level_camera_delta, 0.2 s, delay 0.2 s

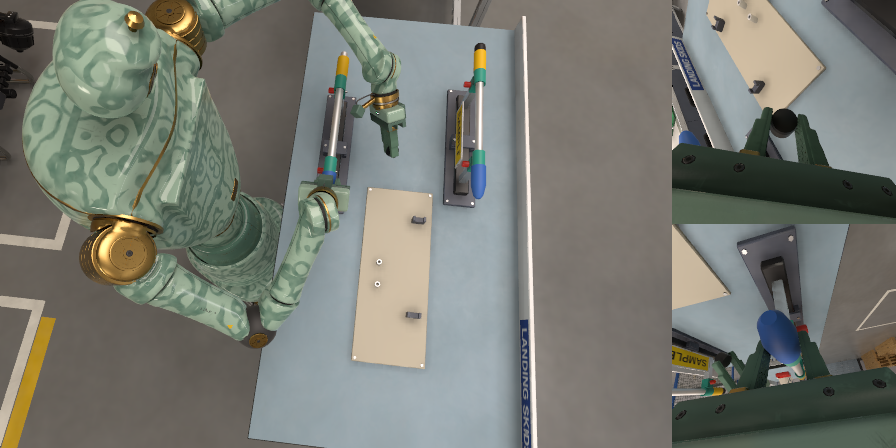R -19 901 363, 7 76 64, -99 0 11, 35. L 145 939 471, 18 75 -63, -32 66 68, 29. Base. Camera 1933, 0 96 28, 100 0 0

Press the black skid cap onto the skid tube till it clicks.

R500500503501500500465 L488476597518547461490 B500500500
